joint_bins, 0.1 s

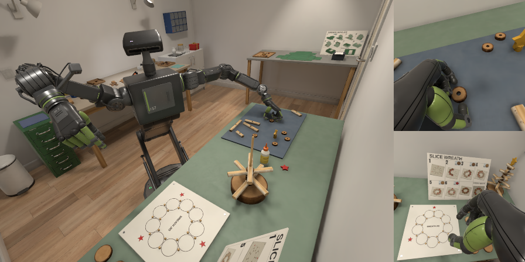R joints -20 130 29 87 139 -52 21, 520 -297 379, 1 43 -90, 100 0 1, 18, tips 15 23 124, 15 70 125, 6 43 75, -10 40 66, -21 39 60. L joints 102 109 -124 77 133 -35 -20, 321 643 9, 23 -40 -89, -87 -49 -1, 24, tips 17 -20 107, 17 -74 107, 6 -43 74, -10 -40 66, -21 -39 60. Torso joints 319. Base. Camera 1044 -236 671, -76 35 -55, 47 88 -9

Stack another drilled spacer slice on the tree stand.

128 128 128 128 128 128 128 47 128 128 128 128 128 128 128 128 128 128 128 128 128 128 128 129 128 127 128 129 129 127 64 128 128 128 128 128 128 128 128 128 128 128 128 128 128 128 128 128 128 128
